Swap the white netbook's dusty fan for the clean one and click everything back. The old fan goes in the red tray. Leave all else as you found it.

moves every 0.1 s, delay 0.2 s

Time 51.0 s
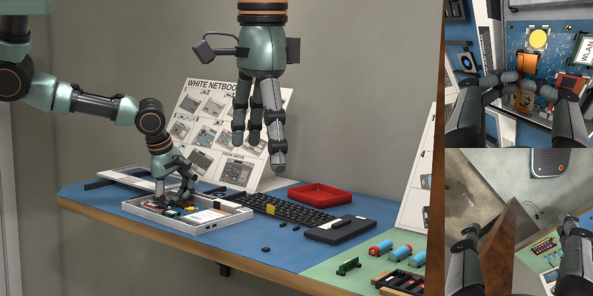C511 R511538453500600500480500598126t500425646i512574647m488574647e474426408 L476611639527593526433538436002t500510629i512491631m488491631e386531609

L499500500502500498500i500506497m500505498
L499500500502500498500t500494497i500506496m500505497
hold
L499501500502500498500t500493496i500508495m500507496
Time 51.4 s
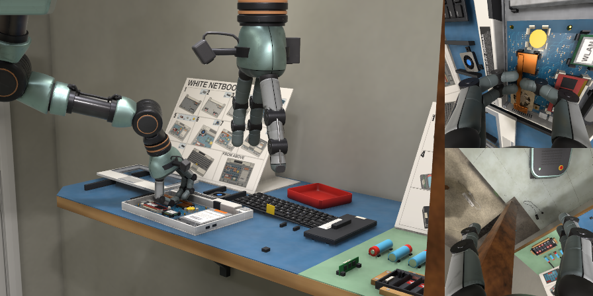C511 R511538453500600500480500598126t500425646i512574647m488574647e474426408 L476611639530591528434541437001t500510629i512492631m488492631e385531608

L499501500502500498500
L498501500502500498500
L498502500502500498500t500492496i500510494m500508495
L499502500502500498500
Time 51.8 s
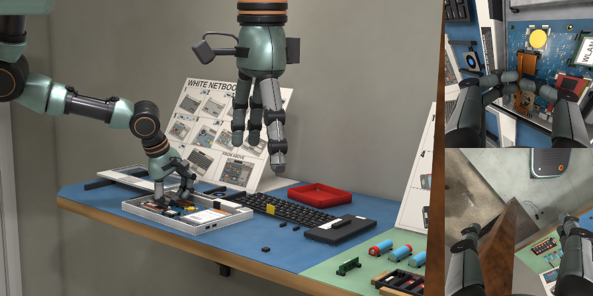C511 R511538453500600500480500598126t500425646i512574647m488574647e474426408 L476610639532590531435544438001t500509628i512491631m488491631e384531607

L499502501502500497500i500511493m500509494
L499502501502500497500
Lt500492496i500512492m500510493
hold
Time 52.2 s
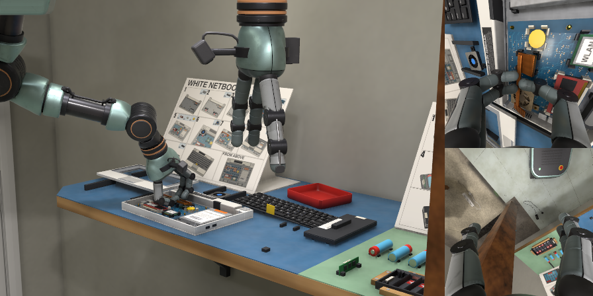C511 R511538453500600500480500598126t500425646i512574647m488574647e474426408 L476610639535588533436548439000t500508628i512491631m488491631e383531605

Li500513491m500511493
hold
L499500501t500492497i500512492
L499488501t500495498i500510492m500509494
L496474502t500496499i500509493m500508495
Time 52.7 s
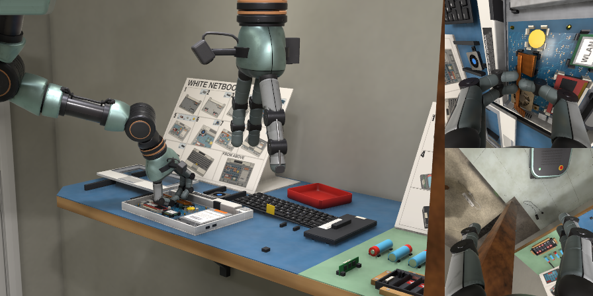C511 R511539453500600500480500598126t500425646i512574647m488574647e474426408 L476610639535588533436548440000t500508628i512491631m488491631e383531605

L486471505501500498500t500497500i500508494m500507495
L474477507501499497500t500498500
L461486511500499496500t500498501m500506496
L452494514499499496500i500507494
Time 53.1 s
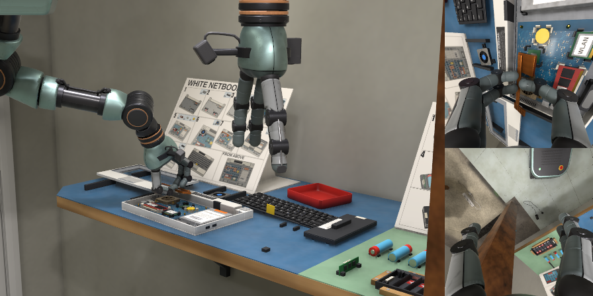C511 R512539453500600500480500598126t500425646i512574647m488574647e474426408 L472601640536587534437550440000t500509628i512491631m488491632e374524612

L453499514496499500500m500505496
L459501513493499505500t500498500
L465504512489499509500i500507495
L467505511487499512500t500498500m500505497
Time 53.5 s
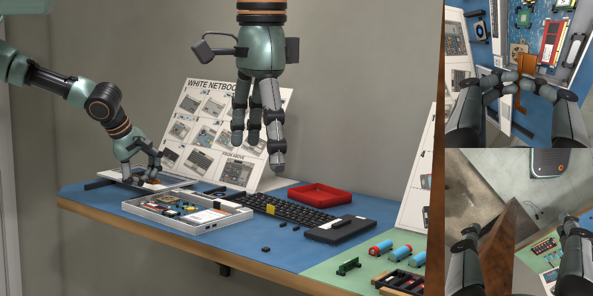C511 R511538453500600500480500598126t500425646i512574647m488574647e474426408 L453598645537588531439548437001t500509629i512492631m488492631e362506629

L470505511487500512500
L473508509489500510500i500506495
L481518506492499507500
L488527503495499504500
